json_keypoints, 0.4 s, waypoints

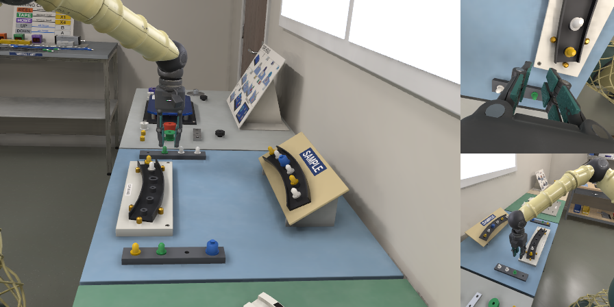R 679 233 949, 0 -1 -100, -95 -30 1, 30. Camera 1125 -988 1391, -20 92 -35, 97 23 6
{"arm": {"points": [678.9, 234.4, 1068.9, 702.4, 240.6, 948.8, 654.8, 225.6, 949.0]}}

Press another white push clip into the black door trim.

{"arm": {"points": [682.9, 317.9, 1050.6, 707.1, 324.5, 930.6, 659.4, 309.5, 930.6]}}
